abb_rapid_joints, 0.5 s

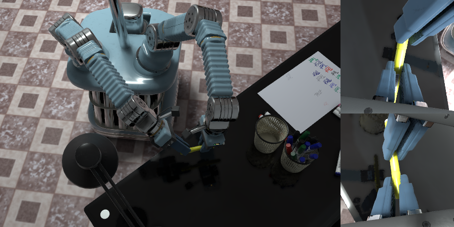R joints -47 65 -11 43 27 51 90, 561 347 668, 15 69 -71, 83 31 47, 13. L joints 27 24 15 68 -15 83 98, 544 409 666, 6 -18 -98, -94 -34 1, 13. Torso joints 190. Camera 1011 410 1688, -49 -11 -87, -13 99 -5
T_ROB_R: MoveAbsJ [-47.2,65.3,-11.2,42.6,26.7,51.3,90.1], vmax, fine, tool0;
T_ROB_R: g_MoveTo 13.1;
T_ROB_L: MoveAbsJ [26.7,24.2,15.3,68.1,-14.9,82.9,97.7], vmax, fine, tool0;
T_ROB_L: g_MoveTo 13.0;
Set_torso [190.2];

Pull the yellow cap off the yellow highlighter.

T_ROB_R: MoveAbsJ [-44.5,61.2,-10.3,48.7,27.1,50.3,86.0], vmax, fine, tool0;
T_ROB_R: g_MoveTo 0.5;
T_ROB_L: MoveAbsJ [27.3,24.1,15.1,67.7,-14.8,83.0,97.0], vmax, fine, tool0;
T_ROB_L: g_MoveTo 0.0;
